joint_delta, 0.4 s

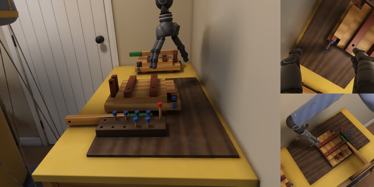R joints 95 16 -126 78 -62 5 -41, 875 -134 168, 4 -14 -99, -97 -25 0, 152, tips 0 -92 177, 15 90 178, -15 90 178. Torso joints 922. Base. Camera 605 -980 394, 12 91 -40, 98 -17 -8

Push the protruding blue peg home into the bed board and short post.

R510505479497508541370500t500500500i500500500m500500500
